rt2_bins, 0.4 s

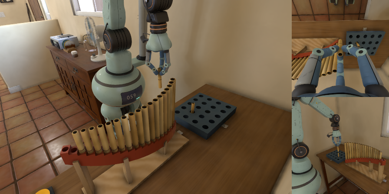R 320 -13 259, 0 0 -100, 47 88 0, 7, tips 0 -12 146, 10 6 146, -10 5 145. Base. Camera 780 -421 520, -69 50 -52, 62 79 -7

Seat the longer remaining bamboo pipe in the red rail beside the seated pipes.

0 137 56 142 128 128 128 255 128 128 128 128 128 128 128 128 128 128 128 128
